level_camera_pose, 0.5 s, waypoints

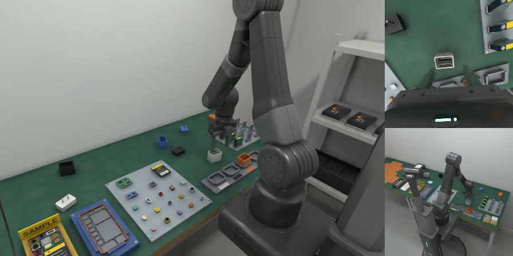R 152 569 879, 0 100 0, 87 0 49, 68. Base. Camera 643, 3 48 87, 100 -6 0
R538642470500600500587500549068 B500500500

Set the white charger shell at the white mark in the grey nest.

R535644471500600500589500546068
